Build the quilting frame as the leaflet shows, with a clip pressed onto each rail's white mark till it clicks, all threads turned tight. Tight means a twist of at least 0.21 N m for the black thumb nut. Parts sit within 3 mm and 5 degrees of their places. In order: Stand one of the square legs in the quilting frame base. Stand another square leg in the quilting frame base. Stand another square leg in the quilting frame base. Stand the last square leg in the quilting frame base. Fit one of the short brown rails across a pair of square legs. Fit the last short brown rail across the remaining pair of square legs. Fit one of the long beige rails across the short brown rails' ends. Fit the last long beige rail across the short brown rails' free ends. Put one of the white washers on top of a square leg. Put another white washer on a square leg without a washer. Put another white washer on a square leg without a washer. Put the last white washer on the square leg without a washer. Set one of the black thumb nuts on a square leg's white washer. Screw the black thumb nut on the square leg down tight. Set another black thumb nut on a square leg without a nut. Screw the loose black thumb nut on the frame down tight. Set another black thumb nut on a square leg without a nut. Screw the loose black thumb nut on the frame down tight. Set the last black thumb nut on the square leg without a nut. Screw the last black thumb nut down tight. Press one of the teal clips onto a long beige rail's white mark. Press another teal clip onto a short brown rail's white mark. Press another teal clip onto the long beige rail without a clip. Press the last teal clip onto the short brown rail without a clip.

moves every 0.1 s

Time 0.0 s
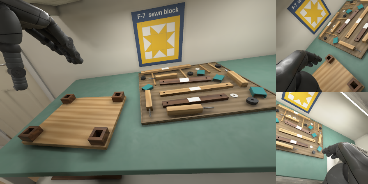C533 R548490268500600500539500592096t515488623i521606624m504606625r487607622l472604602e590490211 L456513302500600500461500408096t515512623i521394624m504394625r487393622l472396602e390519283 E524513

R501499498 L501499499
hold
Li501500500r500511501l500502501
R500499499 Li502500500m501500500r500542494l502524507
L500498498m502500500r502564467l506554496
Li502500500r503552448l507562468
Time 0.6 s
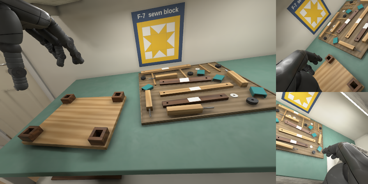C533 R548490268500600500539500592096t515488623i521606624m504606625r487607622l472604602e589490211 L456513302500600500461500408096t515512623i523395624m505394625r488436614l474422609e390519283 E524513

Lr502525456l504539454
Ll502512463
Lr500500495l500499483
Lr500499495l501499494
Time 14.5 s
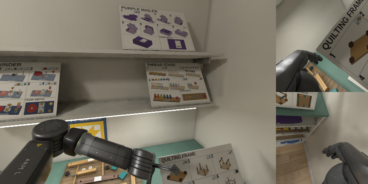C513 R615616252485597479554526580096t515488623i521606624m504606625r487607622l472604602e622573165 L514616351503599514476514404096t515512623i524395624m506394625r490460566l478461560e429557331 E524513

B503497498
B503497497
B503497498
B504496497
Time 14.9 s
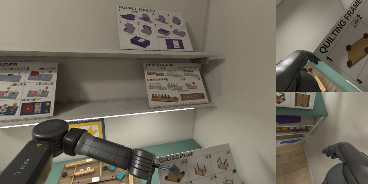C513 R615616252485597479554526580096t515488623i521606624m504606625r487607622l472604602e622573165 L514616351503599514476514404096t515512623i524395624m506394625r490460566l478461560e429557331 E524513

B504496498
B504496497
B504496497
B504496497
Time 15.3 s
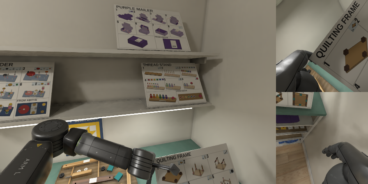C513 R615616252485597479554526580096t515488623i521606624m504606625r487607622l472604602e622573165 L514616351503599514476514404096t515512623i524394624m506394625r490460566l478461560e428557331 E524513

B504496497
Li500499500 B504496497
B504496497
B504496497
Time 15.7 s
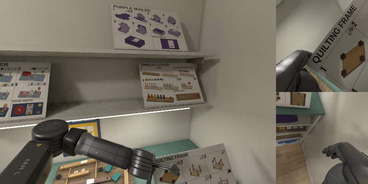C513 R615616252485597479554526580096t515488623i521606624m504606625r487607622l472604602e622573165 L514616351503599514476514404096t515512623i524394624m506394625r490460566l478461560e428557331 E524513

B504496497
B504496497
B504496497
B504496497
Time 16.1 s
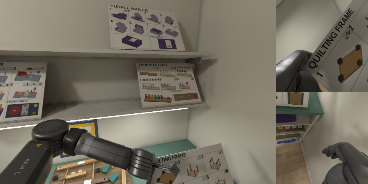C513 R615616252485597479554526580096t515488623i521606624m504606625r487607622l472604602e622573165 L514616351503599514476514404096t515512623i524394624m506394625r490460566l478461560e428557331 E524513

B504496497
B503496497
Li499500500 B503496498
B503496498
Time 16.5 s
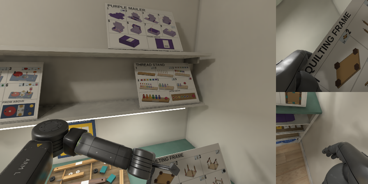C513 R615616252485597479554526580096t515488623i521606624m504606625r487607622l472604602e622573165 L514616351503599514476514404096t515512623i524394624m506394625r490460566l478461560e429557331 E524513

B504497498
Li500499500 B503497497
B503497498
Li501500500 B503497498
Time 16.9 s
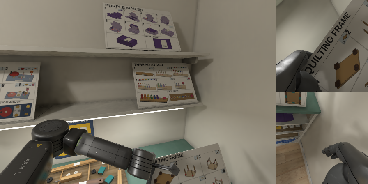C513 R615616252485597479554526580096t515488623i521606624m504606625r487607622l472604602e622573165 L514616351503599514476514404096t515512623i523394624m506394625r490460566l478461560e429557331 E524513

B503497498
B502498498
B502498498
B502498499
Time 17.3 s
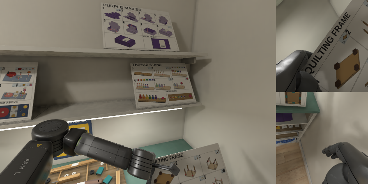C513 R615616252485597479554526580096t515488623i521606624m504606625r487607622l472604602e622573165 L514616351503599514476514404096t515512623i524394624m506394625r490460566l478461560e428557331 E524513

Lr501500499 B502498499
hold
B501499499
hold
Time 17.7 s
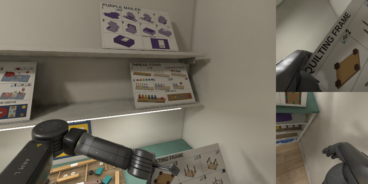C513 R615616252485597479554526580096t515488623i521606624m504606625r487607622l472604602e622573165 L514616351503599514476514404096t515512623i524394624m506394625r491460566l478461560e429557331 E524513

hold
Lr499499500
B501499499
B502498498
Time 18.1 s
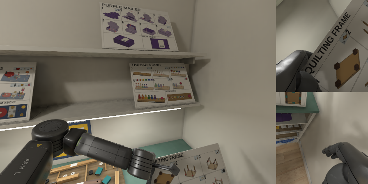C513 R615616252485597479554526580096t515488623i521606624m504606625r487607622l472604602e622573165 L514616351504599514476514404096t515512623i524394624m506394625r490459566l478461560e429557331 E524513

B503497498
B504496497
B506494496
Lr500500501 B507493495
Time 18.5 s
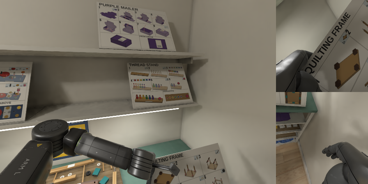C513 R615616252485597479554526580096t515488623i521606624m504606625r487607622l472604602e622573165 L514616351504599514476515404096t515512623i524394624m506394625r490459566l478461560e428557331 E524513

Lr500501501 B507493495
B507493494
B507492494
B507493495
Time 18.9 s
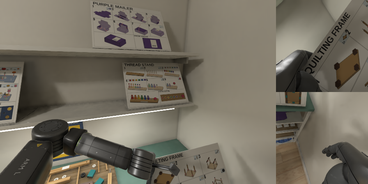C513 R615616252485597479554526580096t515488623i521606624m504606625r487607622l472604602e622573165 L514616351503599514476514404096t515512623i524394624m506394625r490460567l478461560e428557331 E524513

B506494496
B505495496
Lr500500499 B504496497
B503497498
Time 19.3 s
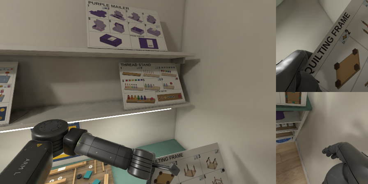C513 R615616252485597479554526580096t515488623i521606624m504606625r487607622l472604602e622573165 L514616351503599514476514404096t515512623i524394624m506394625r490460566l478461560e428557331 E524513

Lr500499499
hold
hold
E502501
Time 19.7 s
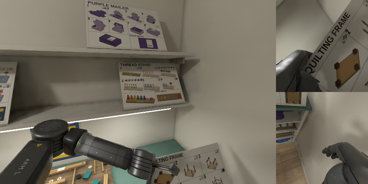C513 R615616252485597479554526580096t515488623i521606624m504606625r487607622l472604602e622573165 L514616351503599514476514404096t515512623i524394624m506394625r490460566l478461560e429557331 E524513

E517510
Lr500500501 E545525
E580545
E613564
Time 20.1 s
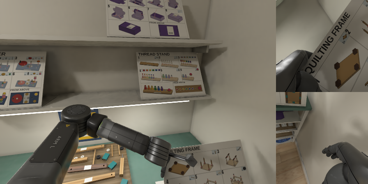C519 R618614229482597482569526568096t515488623i521606624m504606625r487607622l472604602e608570142 L538613346506599513458514411096t515512623i524394624m506394625r490460566l478461560e451554343 E535519

E635576
E642580
E633575
E610562
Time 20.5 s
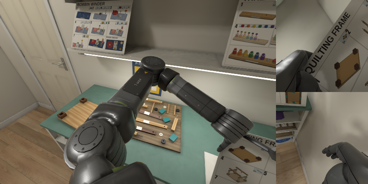C538 R601606166475597495595526520096t515488623i521606624m504606625r487607622l472604602e546562099 L597606308512599508416514448096t515512623i524394624m506394625r490460566l478461560e522547353 E568537

E575543
hold
hold
hold
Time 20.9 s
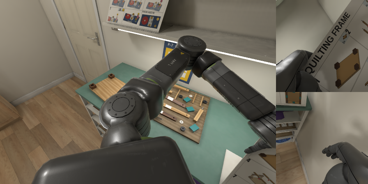C544 R587604149474597500597526502096t515488623i521606624m504606625r487607622l472604602e521560093 L611603289513599505408514465096t515512623i524394624m506394625r490460566l478461560e546544347 E579544

hold
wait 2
L500499501499499500500i500503501
L500495502494495503500t500494501i500509501m500506500
L500492503489491506500t500489501i500514501m500512500
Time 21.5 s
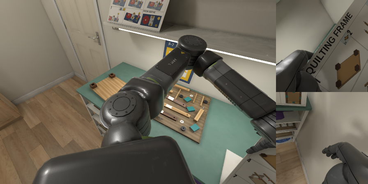C544 R587604149474597500597526501096t515488623i521606624m504606625r487607622l472604602e520560093 L611602289511599501409510460095t515509624i524401626m506397625r490460566l478461560e546544347 E579544

L501489504486488507500t500489501i500512500m500512500
L501490504486488507500t500487500i500511500m500512500
L500489505485488507500t500487500i500511500m500512500
L500490504486488507500t500487500i500512500m500512500
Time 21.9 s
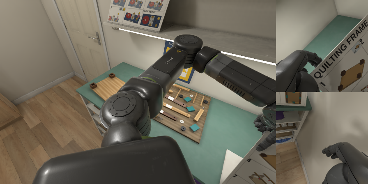C544 R587604149474597500597526501096t515488623i521606624m504606625r487607622l472604602e520560093 L611598289502598482417491445063t515493624i524416626m506413625r490460566l478461560e544544349 E579544

L500490504486488507500t500487500i500511500m500512500
L500491504486488507500t500489500i500512500m500512500
L500490504485488507500t500490500i500512500m500512500
L500491504486488508500t500491500i500506500m500511500
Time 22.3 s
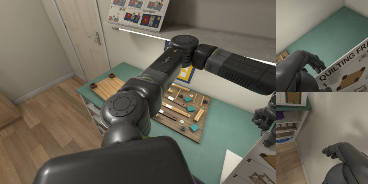C544 R587603149474597500597526501096t515488623i521606624m504606625r487607622l472604602e520560093 L611594289497593462429472436035t515480624i524431626m506428625r490460566l478461560e542544351 E579544

L500490504485488508500t500492500i500505500m500505500e495497503
L499491504486489507500t500497500i500502500m501504500e494499504
L499494503491493504500t500497500e495499503
L499498502t500496499i500503499m500504499r500500499l501500499e499502501
